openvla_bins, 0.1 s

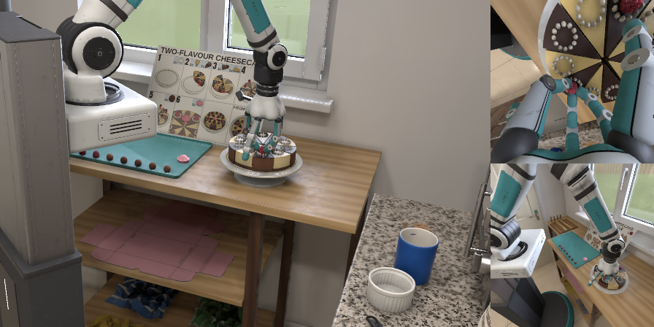R 48 -47 1595, -7 91 40, 99 12 -11, 14, tips 0 -14 147, 101 -33 138, 9 12 147, -9 13 146, -101 -33 138. Base. Camera 727, 6 -91 -41

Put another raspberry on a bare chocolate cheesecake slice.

128 128 128 128 128 128 1 128 128 128 128 128 128 128 128 128 128 128 128 128 128 128 128 128 128
